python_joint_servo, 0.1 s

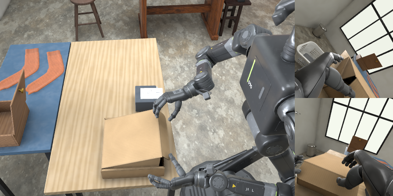R joints 25 38 -58 137 -11 -71 79, 391 -53 182, 42 38 -83, 90 -3 44, 46, tips 15 17 124, 21 78 125, 4 78 125, -12 78 121, -28 80 109. L joints -19 16 -14 112 -39 -9 147, 419 140 108, 66 -75 -1, -74 -65 17, 96, tips 15 12 123, 21 -106 124, 4 -107 125, -13 -107 122, -28 -105 102. Torso joints 360. Base. Camera 509 689 1088, -4 -69 -73, -100 7 0
right.servo_j([0.429, 0.667, -1.010, 2.392, -0.193, -1.237, 1.384])
right.gripper.move(0.046)
right.move_thumb(0.015, 0.017, 0.124)
right.move_index(0.021, 0.078, 0.125)
right.move_middle(0.004, 0.078, 0.125)
right.move_ring(-0.012, 0.078, 0.121)
right.move_little(-0.028, 0.080, 0.109)
left.servo_j([-0.334, 0.284, -0.242, 1.962, -0.678, -0.152, 2.558])
left.gripper.move(0.096)
left.move_thumb(0.015, 0.012, 0.123)
left.move_index(0.021, -0.106, 0.124)
left.move_middle(0.004, -0.107, 0.125)
left.move_ring(-0.013, -0.107, 0.122)
left.move_little(-0.028, -0.105, 0.102)
torso.move(0.360)
base.move(0.000, 0.000, 0.000)

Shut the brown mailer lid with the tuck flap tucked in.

right.servo_j([0.514, 0.590, -1.090, 2.356, -0.188, -1.347, 1.266])
right.move_thumb(0.015, 0.016, 0.124)
left.servo_j([-0.334, 0.282, -0.241, 1.959, -0.679, -0.149, 2.558])
